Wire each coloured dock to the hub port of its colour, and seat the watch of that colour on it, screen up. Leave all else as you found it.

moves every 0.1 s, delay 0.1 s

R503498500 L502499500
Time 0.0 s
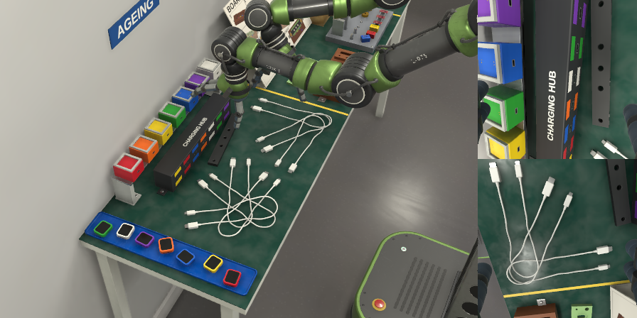C545 R528774592500600500412500548126t500425646i512574647m488574647e597695600 L484782581458588523577548458126t500575645i512426647m488426647e570719534

hold
hold
R504499500
hold
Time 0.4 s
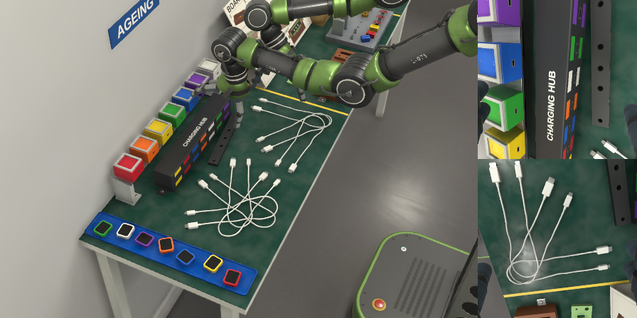C545 R528774592500600500412500548126t500425646i512574647m488574647e596694600 L485782581458588523577548458126t500575645i512426647m488426647e570719534

hold
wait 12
R502499501500500501500t500501500i500499500m500499500 L503498499500501501500t500499500i500501500m500501500
R499504500500502506500t500509500i500491500m500491500 L512497495501504504500t500491500i500509500m500509500
R496509501499504513500t500512500i500488500m500488500 L523497489502509508500t500488500i500512500m500512500
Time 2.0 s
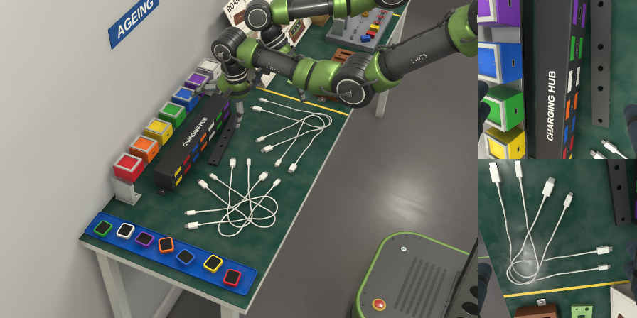C545 R528774592500600500412500548126t500426646i512573647m488573647e597695600 L485782581458588524576548457126t500574646i512427647m488427647e572720533

R499514505499503520500t500511500i500489500m500489500 L535499483502515510500t500489500i500511500m500511500
R504514511499501524500t500510499i500490499m500490499 L541500479501520511500t500489500i500511500m500511500
R510514516499498527500t500511500i500489500m500489500 L544502476500523512500t500489500i500511500m500511500
R518511526501493530500t500511500i500489500m500489500 L549504472498528513500t500489500i500511500m500511500
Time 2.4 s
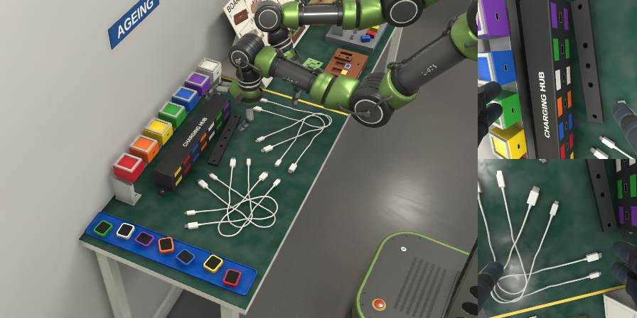C545 R527779594478598499416482551101t500440646i512558647m488558647e613716601 L495781575454582533562557446102t500560646i512441647m488441647e588733523

R528509534504487533500t500512500i500488500m500488500 L555506468495533513500t500489500i500511500m500511500
R539503540508481533500t500511498i500489497m500489497 L561505465491536512500t500489498i500511497m500511497
R548498542512477530500t500511494i500489493m500489493 L564503462489537512500t500489494i500511494m500511494
R555493541516474526500t500512488i500488487m500488487 L564501459486537511500t500488489i500512488m500512488
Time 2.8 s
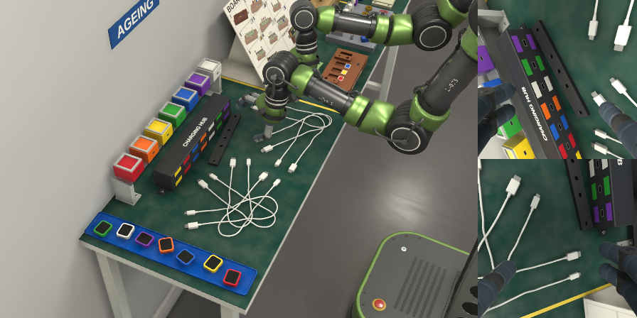C545 R535782605445584497422450536073t500454645i512544646m488544646e641735604 L513783565457578545529560425075t500547645i512455646m488455646e611742511

R560492539520472522500t500512485i500488486m500488486 L563499457485537510500t500487485i500513486m500513486
R563492536523470517500t500511489i500489490m500489490 L561497455483536508500t500489489i500511490m500511490
R566492532525469512500t500511494i500489495m500489495 L560495454481535507500t500489493i500511494m500511494
R568493529526469507500t500510498i500490499m500490499 L558493452479534506500t500490498i500510498m500510498
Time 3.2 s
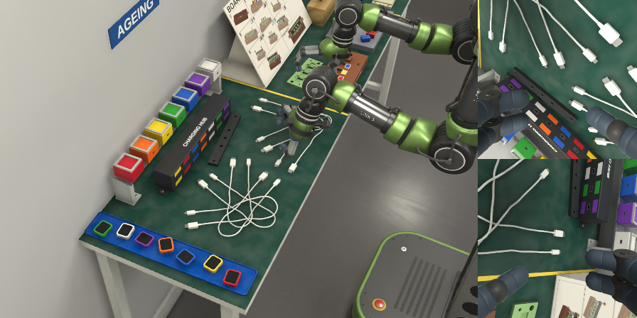C545 R554779618428569493431427498044t500468630i512530631m488530631e668743602 L534783551468582548488546412045t500532631i512470632m488470632e632743500

R570494526527470503500t500502498i500496499m500496499 L557490450478533505500t500499499i500504499m500504499
R572496524527470498500t500509495i500491497m500491497 L554487448476532503500t500492496i500509497m500509497
R573497522527471494500t500502499i500498499m500498499 L552484447475531503500t500497499i500502499m500502499
R573498520527472490500t500510497i500494498m500494498 L549481446474530502500t500489496i500507498m500507498
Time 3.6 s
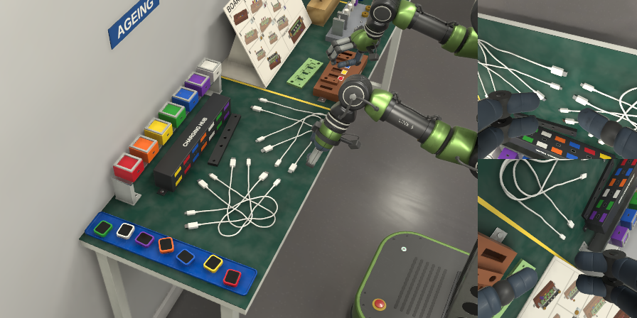C545 R577777627429569488442433454027t500477627i512521629m488521629e689743596 L553780534479591535452522415029t500524628i512479629m488479629e651739491

R573498519526473487500t500500503i500501502m500501502 L545479448475528501500t500500502i500499502m500499502
R573498518525474484500t500502500i500498500m500498500 L531483462481520500500t500497500i500503500m500503500
R572497518523475482500t500497503i500502502m500502502 Lt500503503i500498502m500498502
R572496518521476479500
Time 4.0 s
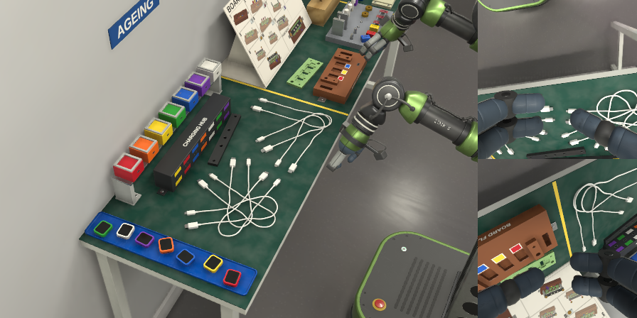C545 R606776634446584491456463418022t500480628i512519630m488519630e704740588 L567773517486598515428500430022t500520628i512481630m488481630e664734485

R571495517520477477500i500502501m500502501 L501500499i500498501m500498501
R571493517519478475500
R567491515517480475500
R548493511512486482500
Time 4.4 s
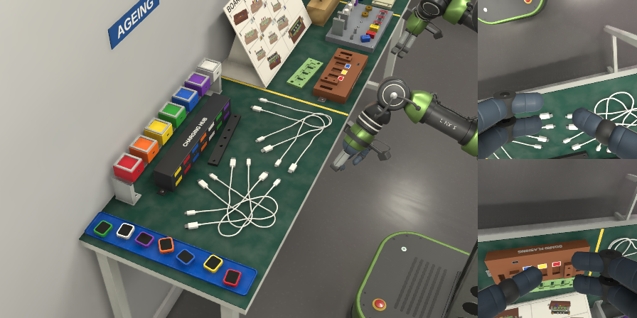C545 R630774640472596500474492404025t500478630i512521631m488521631e713735579 L567773517486598514428500431025t500522630i512480631m488480631e664734485

R526496506
R509499502
hold
hold
